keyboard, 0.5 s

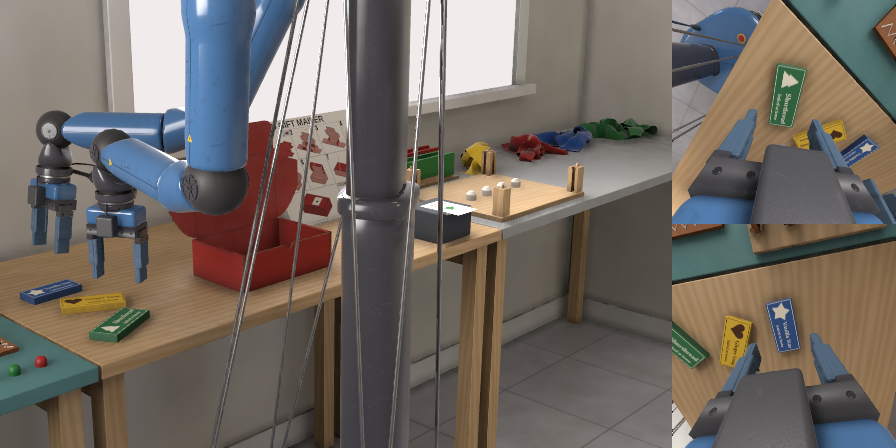R -559 567 1847, -9 99 -10, -73 0 68, 72. L -386 568 1672, 0 100 0, -96 0 27, 74. Base. Camera 675, 0 27 96, 100 -1 0

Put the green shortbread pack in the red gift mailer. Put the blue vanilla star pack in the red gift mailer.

R> a4 f76 s7 q2 x2 L> a6 f76 s3 q1 x2
